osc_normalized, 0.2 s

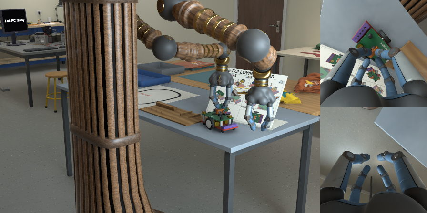R 390 -469 900, 0 0 -100, 99 -17 0, 38, tips 0 -29 179, 29 0 179, 0 29 179, -29 0 179. L 508 -138 906, 0 0 -100, -99 14 0, 28, tips 0 19 179, 20 0 179, 0 -29 179, -20 0 179. Base. Camera -1030 -1512 1467, 61 74 -27, 77 -64 -1

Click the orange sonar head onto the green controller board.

[0.000, 0.000, 0.000, 0.000, 0.000, 0.000, 0.61, 0.000, 0.000, 0.000, 0.000, 0.000, 0.000, 0.000, 0.000, 0.000, 0.000, 0.000, 0.000, -0.003, 0.002, -0.010, 0.000, 0.000, 0.000, 0.85, 0.000, -0.018, 0.001, 0.001, 0.000, 0.003, 0.000, 0.046, 0.002, -0.001, 0.000, 0.003, 0.000, 0.000, 0.000]
